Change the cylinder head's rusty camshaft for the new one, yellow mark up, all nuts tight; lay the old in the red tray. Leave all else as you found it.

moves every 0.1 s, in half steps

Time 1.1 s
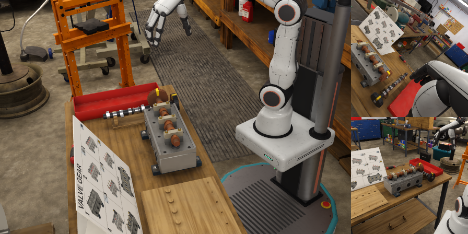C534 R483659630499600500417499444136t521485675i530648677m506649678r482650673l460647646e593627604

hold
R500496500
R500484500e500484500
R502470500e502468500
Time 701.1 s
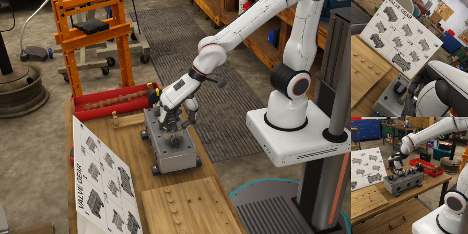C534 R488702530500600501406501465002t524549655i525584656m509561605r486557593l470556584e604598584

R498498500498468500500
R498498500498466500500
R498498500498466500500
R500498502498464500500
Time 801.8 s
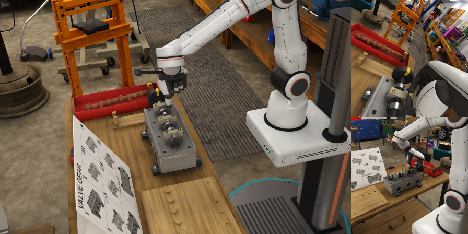C534 R478702573501600500486500599001t524550655i525584657m509562603r486556590l469556582e577598573

R502496502500408502500m500500502r500500503
R500496504500412502500m500500502r500500503
R500494504498414502500t500499500m500500502l500500501
R498494504498424504500
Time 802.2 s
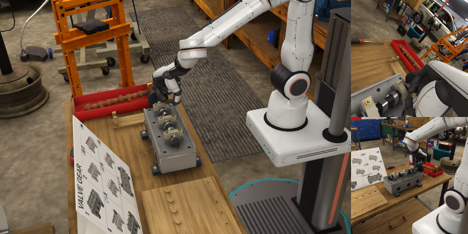C534 R477702574502600500427501568001t524550655i525584657m509562605r486557593l470555584e595597579

R500496504498434504500
R500498502498440502500
R500496502498450504500
R500496502498456504500
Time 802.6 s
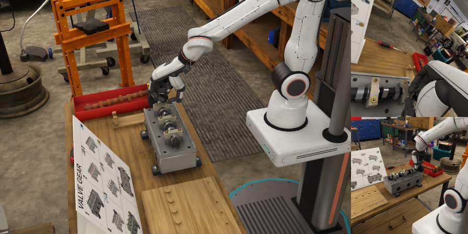C534 R477702574501600500404501528002t524549655i525584657m509562605r486557593l470555585e604597580

R500498502498462502500
R498498502498466502500
R498498502498466502500
R500498502498466502500
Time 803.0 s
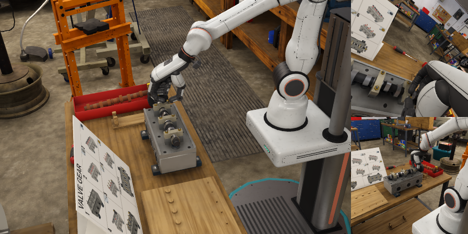C534 R477702574500600500400500500002t524549655i525584657m509562605r486557593l470555585e605598579

R500498500498466500500
R498498500500466500500
R498500500498464500500
R500500500498460500500
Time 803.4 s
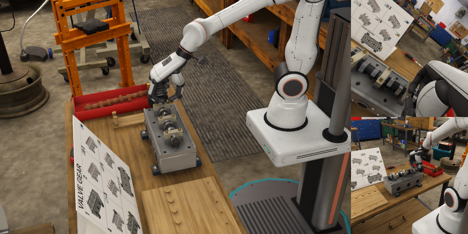C534 R476702574500600501403500474002t524549655i525584657m509562605r486557593l470555585e601597578

R498498500498456500500
R498498500498450500500
R498498502498444500500
R500500500498438500500
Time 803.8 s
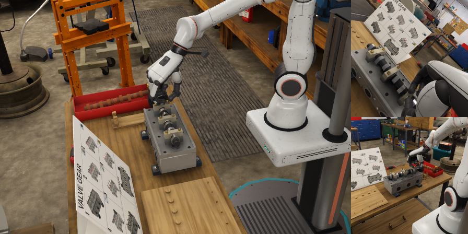C534 R476701574499600501420500440002t524549655i525584657m509562605r486557593l470555585e593597579

R500500500498428498500
R500502500498420498500
R498502498498410496500
R500502498498404496500
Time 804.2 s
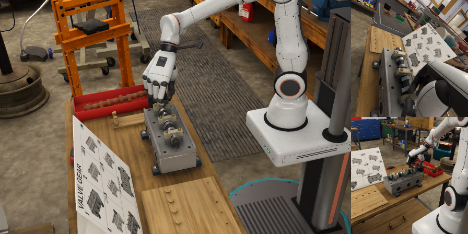C534 R476701573498600501469500405002t524549655i525584657m509562605r486557593l470555585e575599583

R500502498498400496500
R502502498498426496500
R500502498500468494500
hold
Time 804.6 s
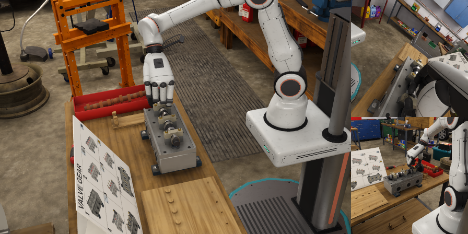C534 R475702573498600499520499402002t524549655i525584657m509562605r486557593l470555585e560603586

Rt500501500
hold
Ri500495500
R502498500500504500500
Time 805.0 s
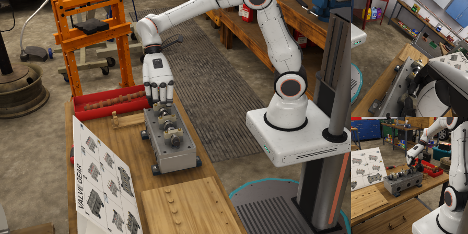C534 R476702573500600499520499402001t524549655i525583657m509562605r486557593l470555585e559604586

R502498500500510500500
R502498502500516500500i501495500
R504498502500526500500i501495500
R502498502500540500500i501495500
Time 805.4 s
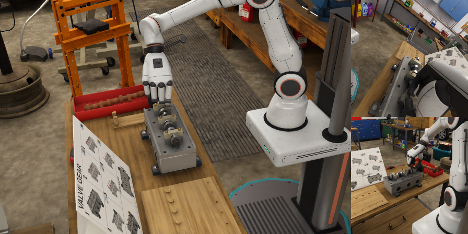C534 R475702573500600499511499401000t524549655i526578657m509562605r486557593l470555585e562603586

R502498502500560502500t500502499i500499499
R504498502500582502500t501506497i500497497m500500497r500501497l501501497
R504498504500592502500t501510495i501494495m500499495r500500496l501501496
R504498504502590504500t502511495i502492495r500500496
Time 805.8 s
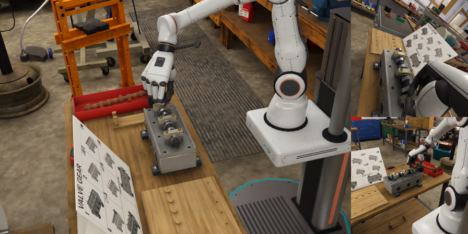C534 R476702574501600499453500412000t524551654i526576656m509562603r486557591l470556582e578598583

R504498502502582504500t501509497i501493497m500500495r500500496l501501496
R504498500502570504500t502510497m500500495r500500496
R504498500502562504500t502510496i501492496r500501496l501501497
R504500500502554504500m500500496r500501496l500501497
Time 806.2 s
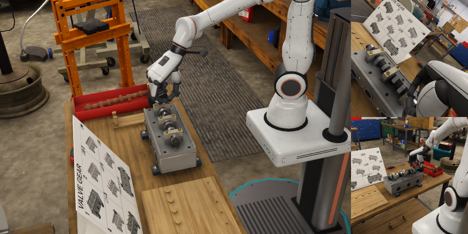C534 R476702574501600499413500450000t523552654i526576656m509561597r486557586l470557578e595597579

R504500498502546502500t504510495m500500496r499501496l500500497
R504500498502542502500m500500496r499501496l500501497
R504500498502538502500m500501496r499501497l500501497
R504500500502534500500t502508497i502491496r500502497l500501497
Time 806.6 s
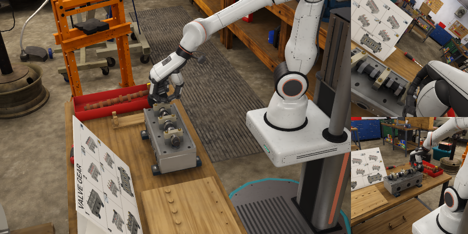C534 R476702574500600499402500481000t524555653i527575656m509562592r486558582l469559574e602597578

R504500500502534500500m500502498l500501498
R504500498502534500500m500502498r500502499
R504502498502532500500i501491495r499502499
R504502498502532500500
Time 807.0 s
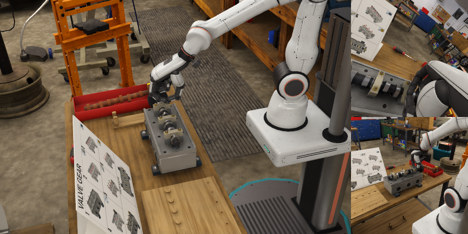C534 R476702574500600499400500507000t523555654i528575656m509564589r486560580l469560572e605598579

R504502498502536500500
R502502500502540500500
R504502500502546500500
R504502498502552500500
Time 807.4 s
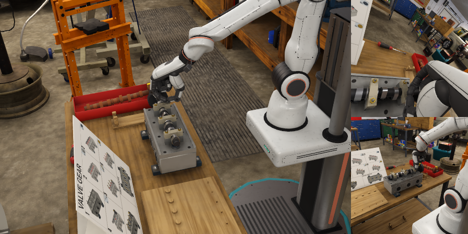C534 R477702575499600499407500537000t523555654i527575656m509564589r485561579l469560572e604597580

R504502498502558498500
R504502496502568498500
R504504496502580498500
R504504494502588498500
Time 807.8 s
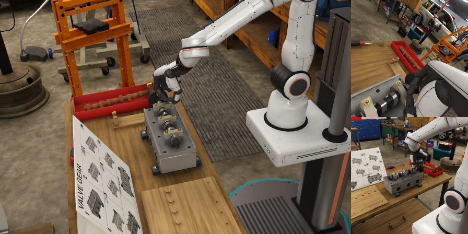C534 R477702574499600499438500578000t523555654i527575656m509564589r485561579l469560572e593597579

R504504494502592498500
R504504492502596496500
R502504492500602496500
R500504492500604496500
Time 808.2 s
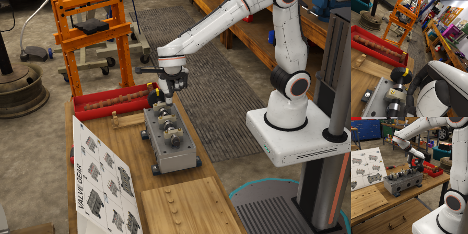C534 R478702574498600500507501600000t523556654i527576656m509564589r485561579l469560572e572600572

R498504494500606496500
R498504494500608496500
R498504496498606498500
R496504496498606498500
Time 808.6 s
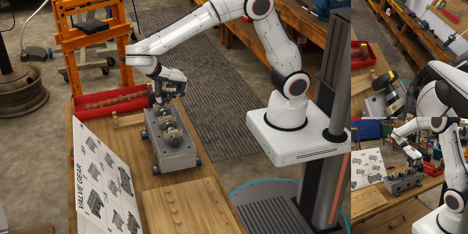C534 R478702573499600501570500571000t523556653i527576656m509564589r485561579l469560572e552607569

R496504498498608498500
R496504500496608498500
R496504500496608500500
R496504502498604500500
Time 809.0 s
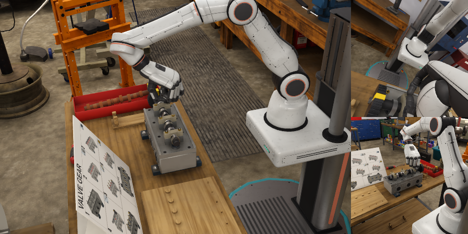C534 R477702572500600501599500487000t523556653i527575656m509564589r485561579l469560572e543612576

R496504504498602500500
R498502504496572502500
R500502504496530502500
Rt504508496
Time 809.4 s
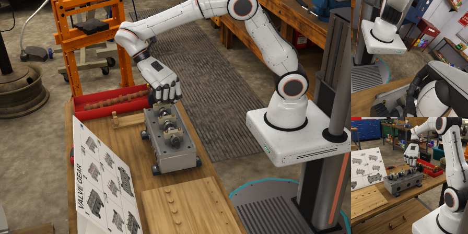C534 R476702572501600500579499439000t523555654i527575656m509564589r485561579l469560572e545611582

hold
Ri501492496
R502498504t501503498i500496498
R502492504500494502500t499500500i501500500
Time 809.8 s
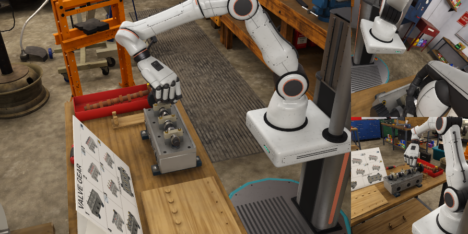C534 R476702572500600499579499439000t523555654i527575656m509564589r485561579l469560572e545611582

R502488504500466502500t499499500i500501500
R502488502500430500500t499497500i500502499
R502492500500408498500t500494501i499506500m500499504r500499502l500499502
R502496498502398498500t501495501i499507501m500499508r501495505l501497507
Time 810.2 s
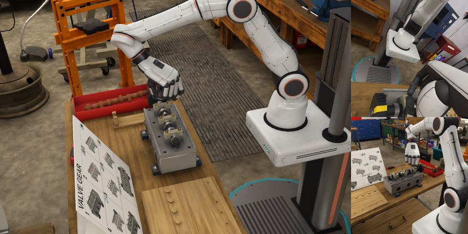C534 R476700573499600499596500471000t522554654i527577655m509564589r485561579l469560572e544612578

R504494498502396500500t502497501m500499508r500499507l500498505
R504494500502396498500m499500509r500499505l501498507
R504492502504394498500m499500504r500500503l500500504
R502494502504394500500i499501500m500500503r500501505l501500502
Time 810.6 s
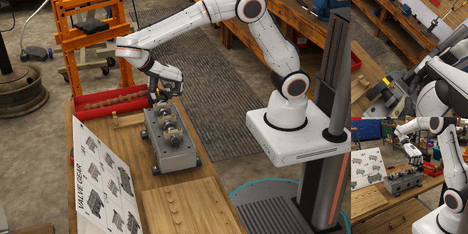C534 R477699573500600498583501556002t524550655i526583657m509563600r486558587l469557581e550608570

R502492504504396500500m500500503r500501505l501500502
R502492504502394500500r500500503l501500502
R502492504502396500500m500500503r500499502
R502492504502398502500m500500503r500499502l500499502
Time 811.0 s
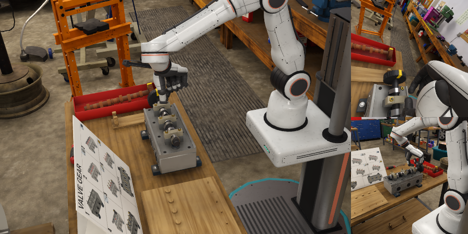C534 R477698574501600499519501598002t524550655i525584657m509562603r486558591l469557583e568601571

R500492504500400502500i500499500r500499502
R500492504500404502500m500499502r500499502l501499501
R500492504500406502500
R502492502500410504500
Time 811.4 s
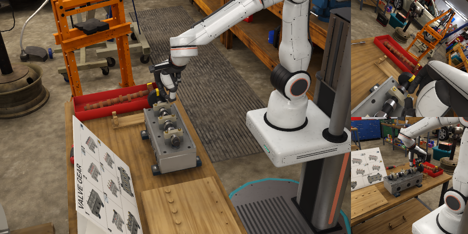C534 R477697574502600500448501585001t524550655i525584657m509561605r486557594l470556584e589597578

R500492502500418504500
R500494502498426504500
R500494502498432502500
R500494504500442502500
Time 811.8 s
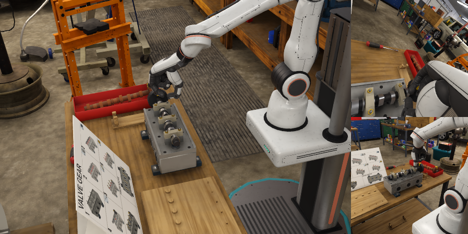C534 R476696574502600500410501543001t524550655i525584657m509561605r486557594l470556584e603597580

R498494504500450504500
R498496502498456504500
R498494502498460502500
R498496504498462502500
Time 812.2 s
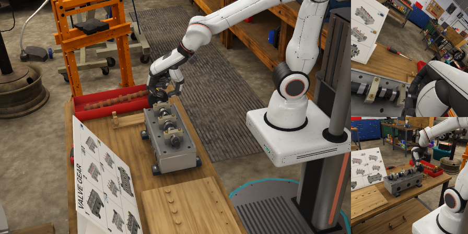C534 R476696574500600500400500510001t524550655i525584657m509561605r486557594l470556584e606598579

R498498504498462502500
R500498502498464500500
R498496500498462500500
R498496500498460500500
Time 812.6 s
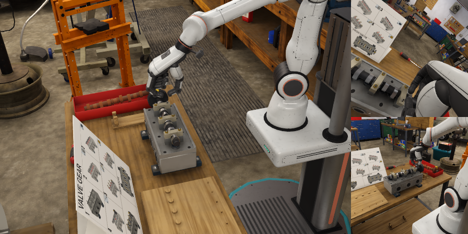C534 R475695575500600500402500481001t524550655i525584657m509561605r486557594l470556584e604597578

R498498502498456500500
R498496502498452500500
R498496500498446500500
R498496500498440500500
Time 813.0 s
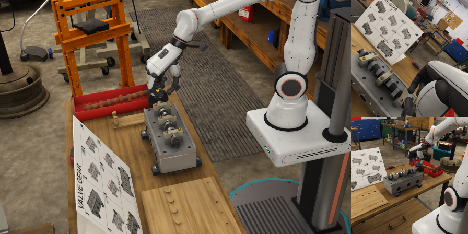C534 R475694575500600500415500447001t524550655i525584657m509561605r486557594l470556584e596597578

R498498500498432500500
R498498500498424500500
R498496500498416498500
R498496500498412496500
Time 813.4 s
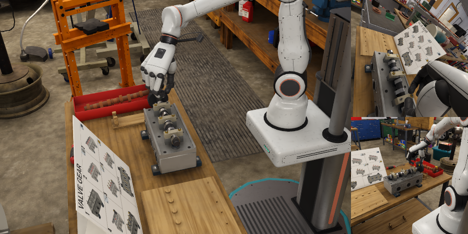C534 R474693574498600500457499410001t524550655i525584657m509561605r486557594l470556584e580598582

R498498500498434496500
R500500500500470496500
hold
hold
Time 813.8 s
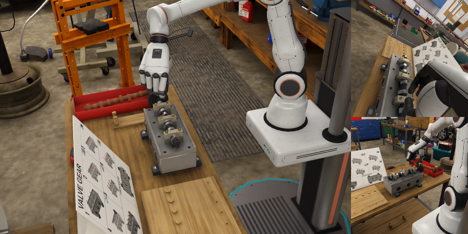C534 R474693574499600500486500401001t524550655i525584657m509561605r486557594l470556584e570600584

R504500502500500500500
R512500510500498508500
R522500520502494518500
R530498528502492526500
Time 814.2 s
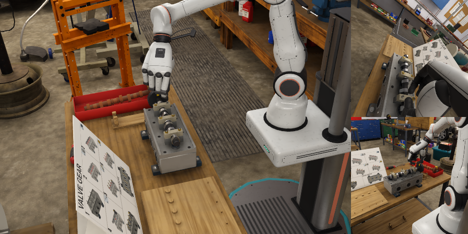C534 R476694576493600500488499401001t524550655i525584657m509561605r486557594l470556584e574599584

R534500532502492528500
R530510534504494528500
R520522532504494524500
R508534524502496516500
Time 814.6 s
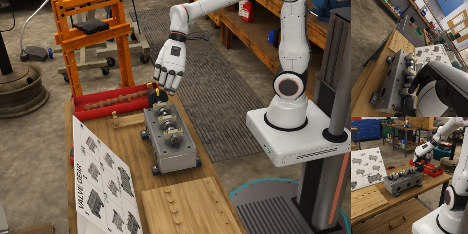C534 R481696583472596501493499400001t524550655i525584657m509561605r486557594l470556584e586597582

R498540516500498510500
R494536510502500506500
R498526508502500504500
R500512504500500504500
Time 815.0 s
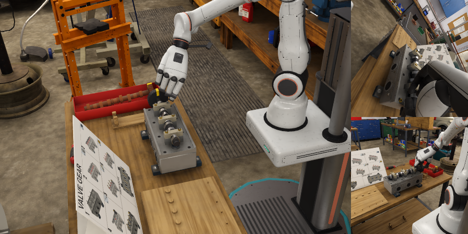C534 R479703586466594502494500400001t524550655i525584657m509561605r486557594l470556584e584597583

hold
hold
hold
R500506500
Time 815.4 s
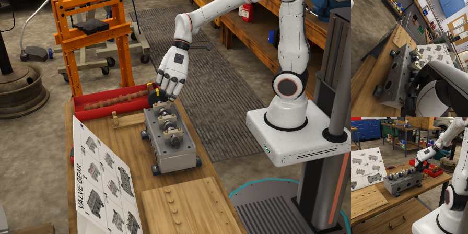C534 R479704586465594501494499400001t524550655i525584657m509561605r486557594l470556584e584597583

R498514500
R498518498
R498516498
R496516498
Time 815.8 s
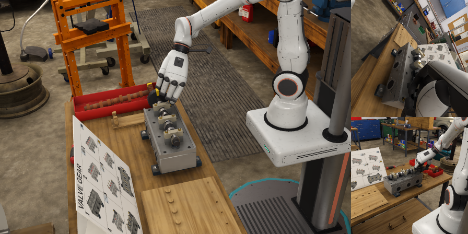C534 R479708586465594501494499400001t524550655i526583656m509561605r486557594l470556584e582598584

R496516500i500501500
R494518500
R492520500m499501501
R494520500i499502501
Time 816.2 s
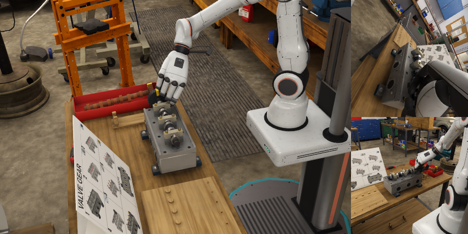C534 R479708586464593498495496400001t524550655i526582656m509561605r486557594l470556584e580598584

R494520500
Ri499503501
Rm500502501
R494516496m500502502
